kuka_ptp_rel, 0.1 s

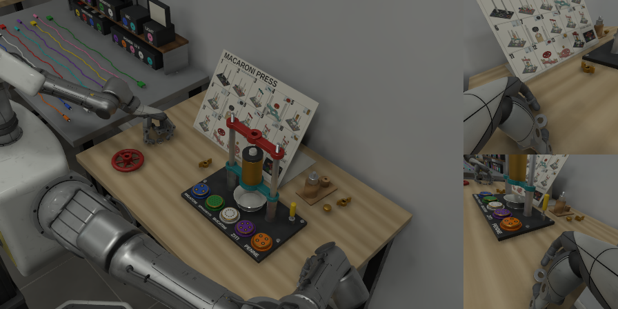R joints 27 86 -50 97 129 -41 -36, 499 -461 764, -22 32 -92, 83 56 0, 22, tips 15 24 121, 17 77 123, 7 47 80, -11 43 71. L joints 34 70 -61 115 53 -31 51, 577 252 764, -12 -37 -92, -95 30 0, 23, tips 15 -24 122, 17 -79 123, 7 -47 81, -11 -43 71. Torso joints 664. Base. Camera -134 -847 1869, 52 53 -67, 73 -68 2

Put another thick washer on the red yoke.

R: GRIP(22.3)
L: GRIP(15.8)
L: SET_thumb({thumb_x 0.0, thumb_y -5.3, thumb_z -1.7})
L: SET_index({index_x 0.5, index_y 4.6, index_z -1.9})
L: SET_middle({middle_x 0.0, middle_y 0.0, middle_z -2.8})
L: SET_ring({ring_x -0.2, ring_y 0.7, ring_z -1.1})
